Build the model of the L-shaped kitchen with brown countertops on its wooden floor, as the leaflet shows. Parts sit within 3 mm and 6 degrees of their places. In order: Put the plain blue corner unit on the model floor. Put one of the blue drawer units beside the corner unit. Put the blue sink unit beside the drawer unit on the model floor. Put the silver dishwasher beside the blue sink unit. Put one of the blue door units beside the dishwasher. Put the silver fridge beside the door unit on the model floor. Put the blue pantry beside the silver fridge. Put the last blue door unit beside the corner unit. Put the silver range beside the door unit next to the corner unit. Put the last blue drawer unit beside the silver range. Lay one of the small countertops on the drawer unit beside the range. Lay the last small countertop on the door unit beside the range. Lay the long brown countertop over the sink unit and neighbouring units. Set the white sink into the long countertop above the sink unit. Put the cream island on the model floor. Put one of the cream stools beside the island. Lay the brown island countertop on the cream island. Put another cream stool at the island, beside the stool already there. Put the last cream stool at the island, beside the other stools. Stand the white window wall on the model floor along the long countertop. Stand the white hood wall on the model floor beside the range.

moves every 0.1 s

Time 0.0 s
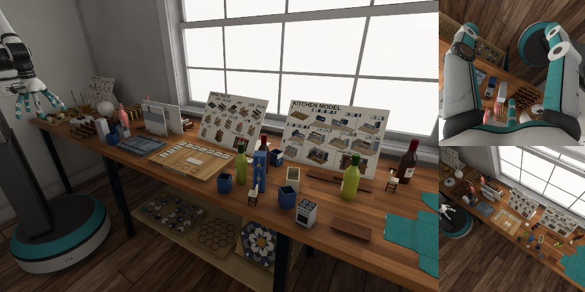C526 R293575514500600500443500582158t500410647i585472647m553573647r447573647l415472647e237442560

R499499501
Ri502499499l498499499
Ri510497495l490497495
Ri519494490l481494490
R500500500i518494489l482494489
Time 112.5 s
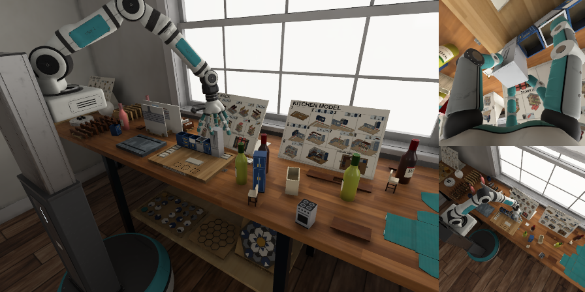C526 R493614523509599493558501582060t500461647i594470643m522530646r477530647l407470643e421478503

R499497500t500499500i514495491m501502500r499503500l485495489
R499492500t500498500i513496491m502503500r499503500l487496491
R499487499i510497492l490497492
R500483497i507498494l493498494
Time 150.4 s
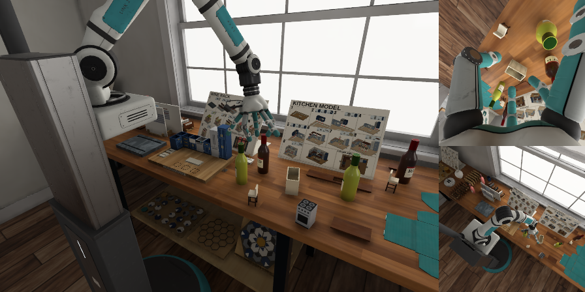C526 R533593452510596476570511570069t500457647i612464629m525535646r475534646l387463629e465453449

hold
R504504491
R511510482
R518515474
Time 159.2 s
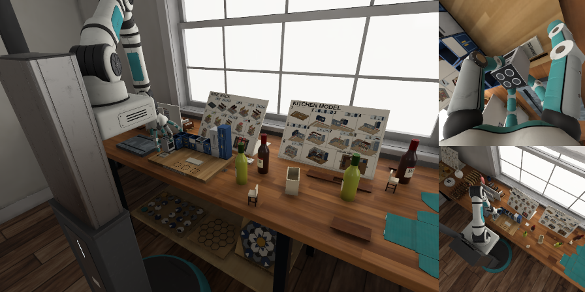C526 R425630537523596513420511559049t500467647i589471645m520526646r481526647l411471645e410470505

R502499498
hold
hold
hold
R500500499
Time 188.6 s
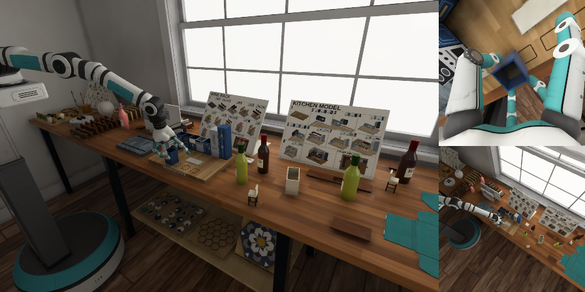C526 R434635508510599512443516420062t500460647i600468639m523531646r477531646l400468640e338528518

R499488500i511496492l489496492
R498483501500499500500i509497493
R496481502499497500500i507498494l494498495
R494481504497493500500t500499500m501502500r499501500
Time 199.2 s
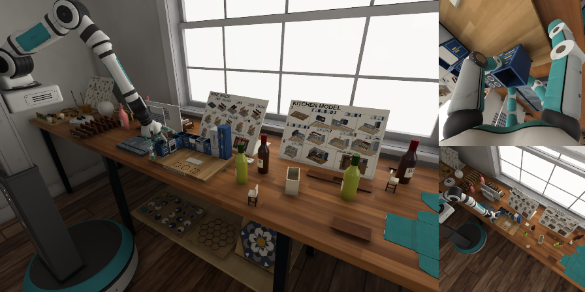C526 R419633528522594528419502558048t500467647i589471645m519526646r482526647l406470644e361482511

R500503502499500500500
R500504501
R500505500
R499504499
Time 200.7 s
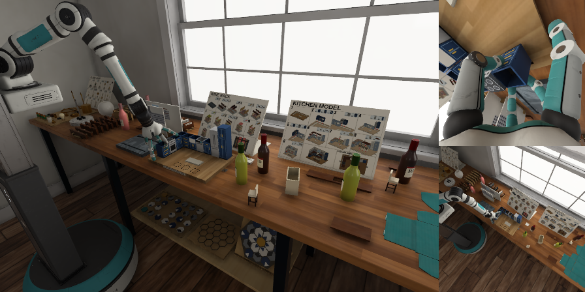C526 R419635528522594527419502558051t500465647i589471645m520527646r481527647l406470644e362484512

Rt500500499m501501500r499500500
Rt500499500m501501500r499501500
Rt500496500i502499499m503504500r496504500l499500499
Rt500495500i511496494m504504500r495506500l490497493
Rt500497500i513496492m502503500r497504500l486495490
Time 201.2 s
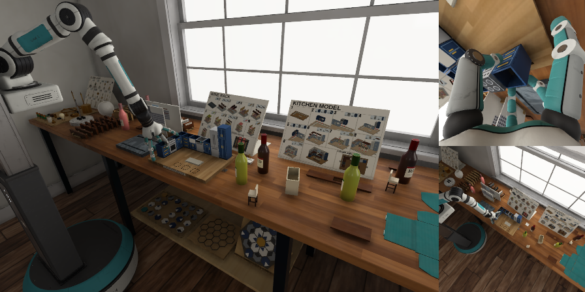C526 R419635528522594527419502558061t500461647i595469642m523531646r477531647l401468640e362484512

Ri516495490l487496491
R499495499t500499500i513496491m501502500r499501500l490497492
R499488499i510497493r499501500l494498495
R498482500l496499496
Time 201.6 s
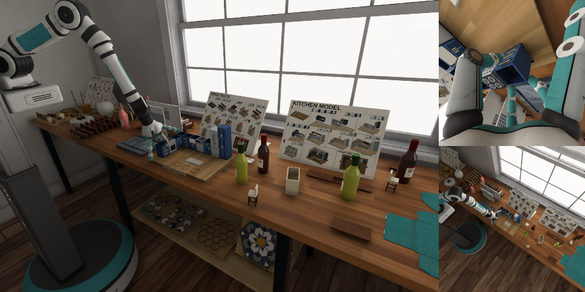C526 R419632528522594527419502558065t500460647i611464631m524533646r476533647l389464631e362482512

R498478500i502499498l498499498
R498472500t500498500i501500499m501502500r499502500
R499464501t500497500i502499498m502503500r498503500l497499497
R495458507499496499500
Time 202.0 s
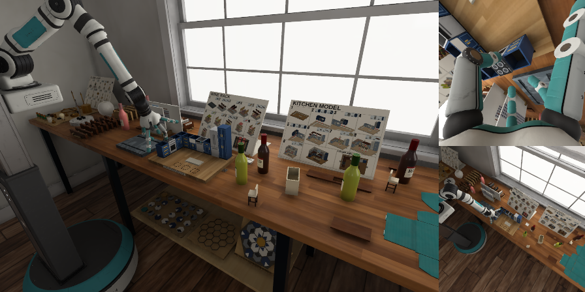C526 R419619529522594527418503558070t500457647i611464631m525535647r475535647l389464631e357473512

R488455518496486497500m501501500
R480461532493477495500i501500499
R474474546491470494500
R470486553491465493500
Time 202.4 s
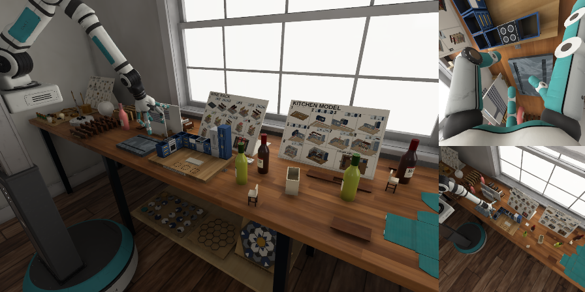C526 R410605544520595524404514524072t500456647i612464630m526535647r474536647l389464631e346460520

R469491555490462493500
R469492554490460493500i502499498
R469492554490459493500
R469492552490459494500
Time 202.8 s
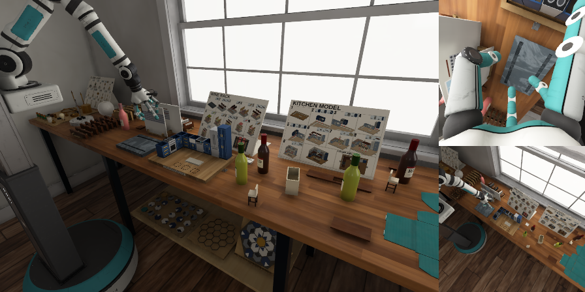C526 R397603568517597520410523463072t500456647i613463629m526535647r474536647l389464631e338456534

R471492551491458494500
R472492549491458495500
R472492549491458495500
R472492549492457496500
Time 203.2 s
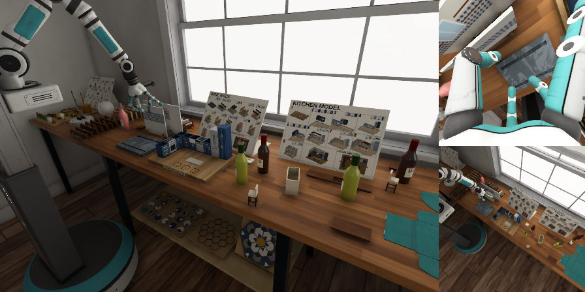C526 R385599590513598515453520414072t500456647i613463629m526535647r474536647l389464631e330454545

R471492550493457496500
R471492551493457497500
R470492552493457497500
R470492553493458498500
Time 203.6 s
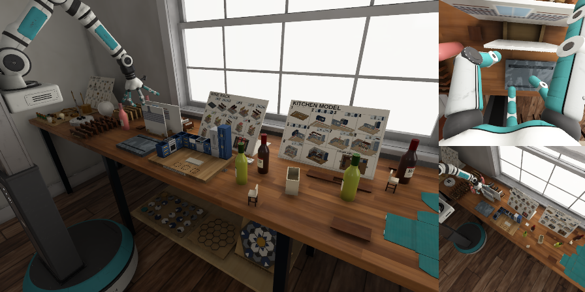C526 R373596612510599511515509402072t500456647i613463629m526535647r474536647l389464631e324455556

R469492553494460498500
R470492552495463499500
R471494550496467499500
R475500544497473500500
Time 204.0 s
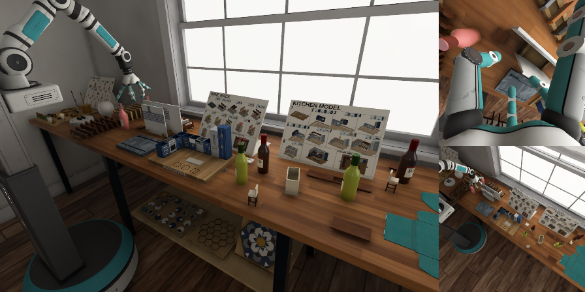C526 R360594635507600507564501423072t500456647i613463629m526535647r474536647l389464631e317460567

R481511533498480500500
R488520520499487500500
R494524509500493500500
R499520502
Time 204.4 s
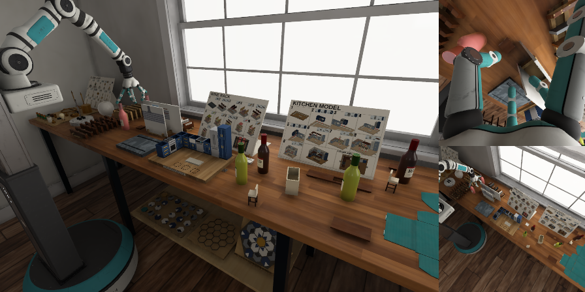C526 R356603643506600506576499435072t500456647i613463629m526535647r474536647l389464631e316468575

R500511499
hold
R500500498
hold
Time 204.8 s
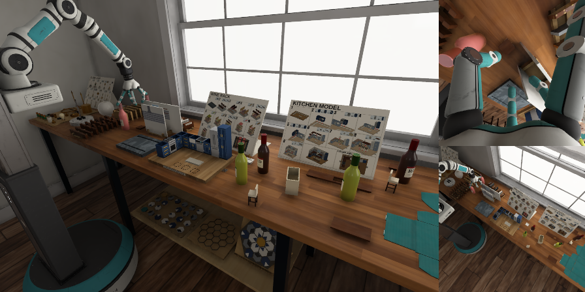C526 R356605643506600506576499435072t500456647i613463629m526535647r474536647l389464631e317469576

hold
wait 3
R502499498
hold
R501499498
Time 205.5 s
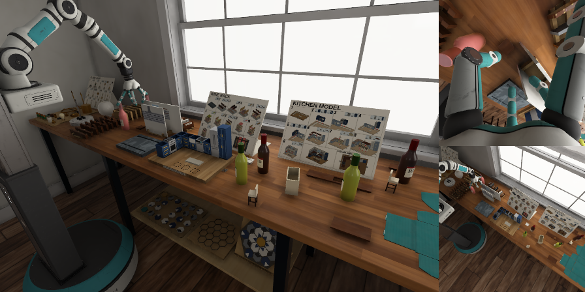C526 R356605643506600506576500435072t500456647i613463629m526535647r474536647l389464631e317470576

hold
hold
R499506498500501501500
R498514498
R498519499499501501500
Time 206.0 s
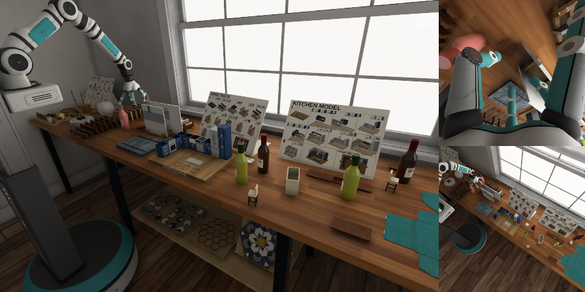C526 R356608643505600506575500434072t500456647i613463629m526535647r474536647l389464631e318471577

R498521499499501501500
R498528499499501501500
R499535499499501501500
R500540498
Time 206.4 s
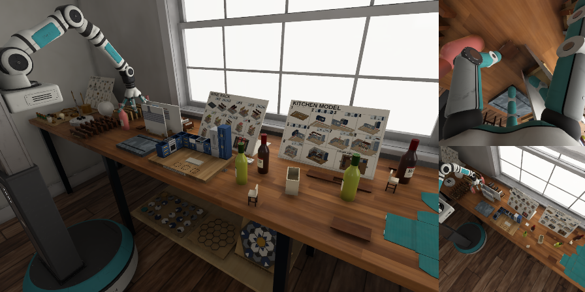C526 R355620643504600504574500433072t500456647i613463629m526535647r474536647l389464631e320480582

R500541498
R500535499
R500526499
R500514499
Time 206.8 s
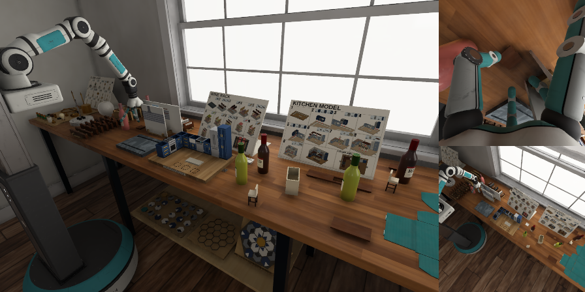C526 R355635643503600503574500433072t500456647i613463629m526535647r474536647l389464631e323492586

R500505498
hold
hold
hold
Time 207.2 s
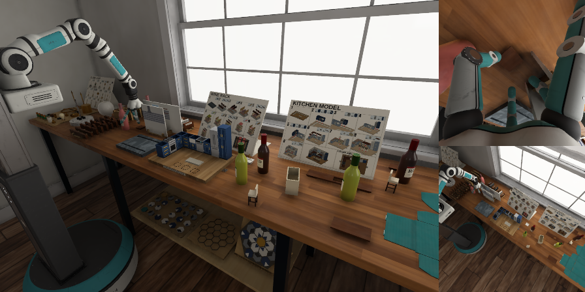C526 R355637643504600504574500433072t500456647i613463629m526535647r474536647l389464631e323493587

R500509500500503500500
R500520501500505500500
R500526500
R501524500501501500500t500503500m499499500r501498500l499499499
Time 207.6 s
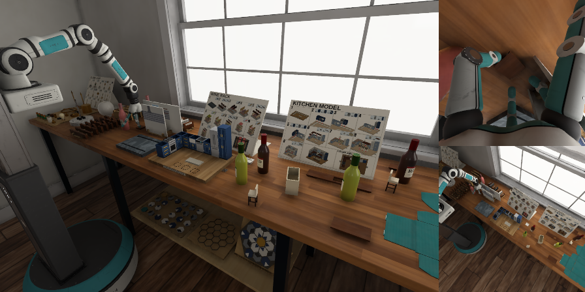C526 R355646643504600503571500430072t500457647i613463629m526535647r474536647l389464631e324499588

R500519499t500506500m497496500r504495500
R500513498t500509500m495493500r505493500
R500506499t500510500m494491500r506491500l499500499
Rt500506500m493491500r504494500
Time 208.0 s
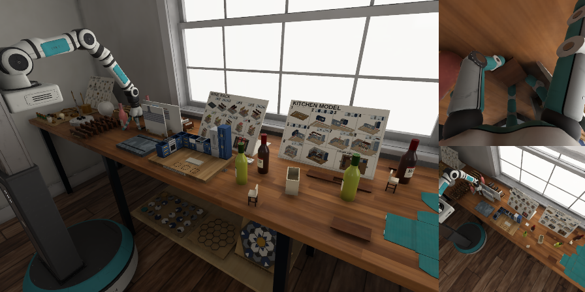C526 R355651643504600504571500429054t500466647i613463629m521528647r479529647l388463630e324504589

Rm497496500r502498500
Rt500505498i499501501m499499499r502497499l500500499
Ri497501503r502497498l501501501
Ri496502504m500498499l502501502
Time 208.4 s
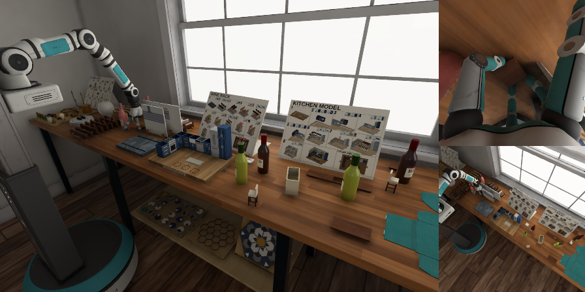C526 R355651643504600504571500429053t500467647i612464630m520529647r480529647l392465633e324504589

Ri495501504m500497499l501500501
Ri496501503l501500501
R500498498
R500491498i496501503r501496499
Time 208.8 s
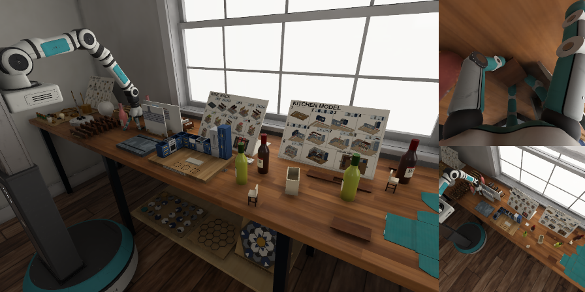C526 R355650643504600504571500429052t500467647i607465634m520528647r480529646l393465634e324504589

R500482499i495502504r500496499
R501471500
R500463499
R501453499
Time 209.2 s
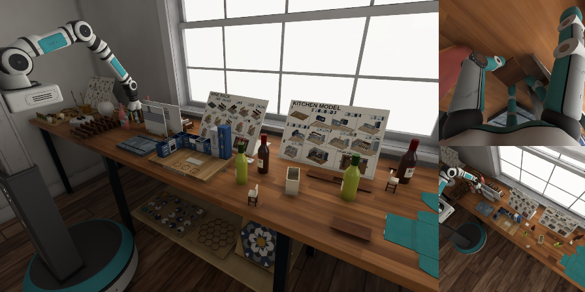C526 R355637643504600504571500429053t500467647i602467638m520528647r479528646l393465634e323495587

R501445499
R501440499
R500438498
R500438498
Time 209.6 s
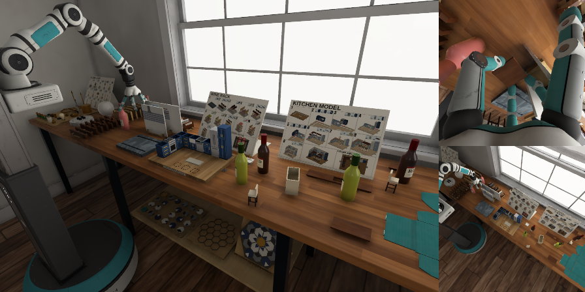C526 R355612643504600505571500429053t500467647i602467638m520528647r479528646l393465634e319477580

R502441497
R507451489
R513462478
R521478463499499501500
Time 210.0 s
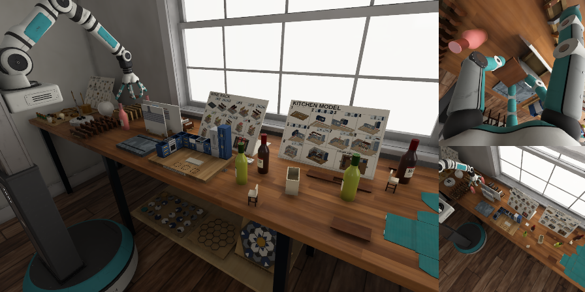C526 R359593637504600504571500430053t500467647i602467638m520528647r479528646l393465634e316463571

R527491452499498501500
R530500446500498500500
R531502445500498500500
R531503444500498500500
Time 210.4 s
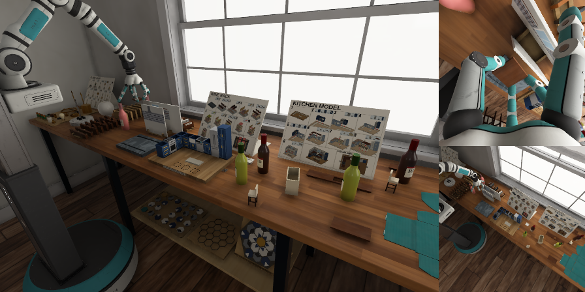C526 R371593614503600504573501432053t500467647i602467638m520528647r479528646l393465634e322457560

R531503444500498499500
R531504444499498499500m501497499r500497500
R531503444499498500500
R531503444500498500500
